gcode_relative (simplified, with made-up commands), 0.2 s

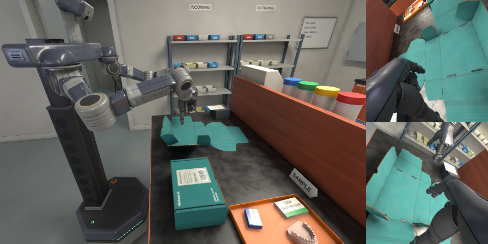R 556 -139 1012, 2 5 -100, 19 98 5, 96, tips 15 -11 123, 24 104 125, 6 105 125, -10 40 67, -22 39 60. L 577 191 958, 0 -1 -100, -42 91 -1, 70, tips 15 11 123, 15 -104 124, 6 -44 74, -10 -40 67, -22 -39 62. Base. Camera 568 -870 1337, -3 90 -44, 100 2 -2

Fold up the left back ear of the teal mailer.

T1 G91 G1 X1.6 Y31.0 Z-17.8 A-1.2 B0.5 C-0.5 S89.9
T1 M100 (index) -0.1 -1.4 -0.5
T1 M100 (middle) 0.0 -1.2 0.0
T2 G91 G1 X9.8 Y-1.3 Z-14.8 A1.0 B0.4 C0.0 S50.7
T2 M100 (thumb) -0.2 -5.5 0.1
T2 M100 (index) -0.2 8.3 0.4
